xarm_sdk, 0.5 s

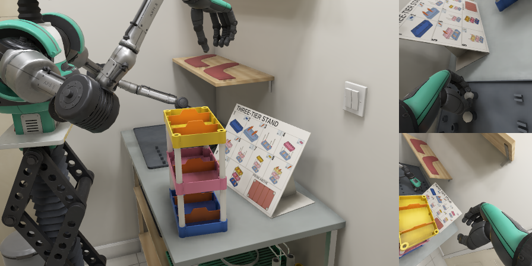R 478 -250 576, 12 11 -99, 75 64 16, 29, tips 15 25 124, 21 69 125, 4 69 125, -12 70 122, -28 72 109. L 546 374 47, 17 17 -97, -71 71 0, 14, tips 15 -32 124, 24 -59 125, 6 -62 125, -10 -41 60, -21 -41 54. Base. Camera 321 -1188 694, 12 93 -34, 99 -14 -4
right.set_servo_cartesian([477.9, -250.4, 575.5, 170.8, -0.1, 130.5])
right.set_gripper_position(261)
right.move_thumb(15.1, 24.8, 124.5)
right.move_index(20.9, 69.1, 125.1)
right.move_middle(4.1, 69.5, 124.9)
right.move_ring(-12.4, 70.1, 121.7)
right.move_little(-27.5, 72.1, 109.4)
left.set_servo_cartesian([545.5, 373.8, 47.1, 179.7, 13.9, -135.1])
left.set_gripper_position(120)
left.move_thumb(15.4, -32.0, 124.0)
left.move_index(23.6, -59.5, 125.2)
left.move_middle(5.9, -61.6, 125.0)
left.move_ring(-9.6, -40.9, 59.8)
left.move_little(-21.3, -40.7, 53.9)
base.move(0.0, 0.0, 0.0)

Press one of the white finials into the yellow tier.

right.set_servo_cartesian([477.6, -250.2, 575.7, 170.8, -0.1, 130.5])
right.set_gripper_position(264)
right.move_thumb(15.1, 24.9, 124.5)
right.move_index(20.9, 69.0, 125.5)
right.move_middle(4.1, 69.0, 125.4)
right.move_ring(-12.4, 70.0, 121.7)
right.move_little(-27.4, 72.0, 109.4)
left.set_servo_cartesian([526.2, 355.8, 112.8, 179.3, 13.8, -136.2])
left.set_gripper_position(0)
left.move_thumb(16.0, -37.0, 122.8)
left.move_index(23.3, -55.8, 124.1)
left.move_middle(6.0, -58.9, 124.1)
left.move_ring(-9.8, -41.1, 59.7)
left.move_little(-21.0, -40.7, 53.7)
